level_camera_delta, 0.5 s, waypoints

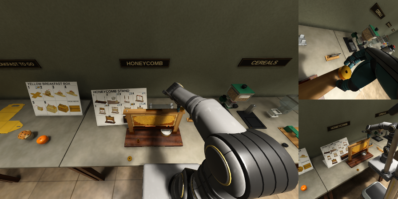R 195 486 408, -1 100 -1, 87 1 50, 39, tips 12 13 104, 20 65 105, 6 65 105. Base. Head 0 45. Camera 783, 0 71 71, 100 0 0

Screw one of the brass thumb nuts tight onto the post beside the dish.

R500499500501379499501t500500500i500500500m500500500 B500500500 E500500
